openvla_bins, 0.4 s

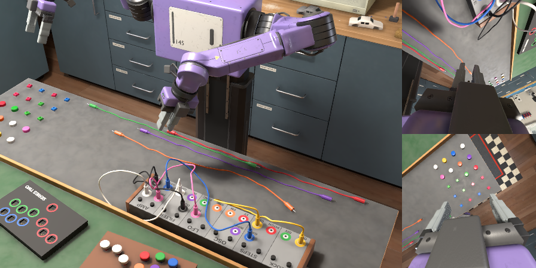R -553 -335 1597, -34 87 36, -60 -49 63, 94. L -100 -26 1344, -40 67 63, -87 -6 -49, 20. Base. Camera 972, 0 -79 -62

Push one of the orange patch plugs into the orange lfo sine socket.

128 128 128 128 128 128 255 90 113 169 175 91 118 54 128 128 128
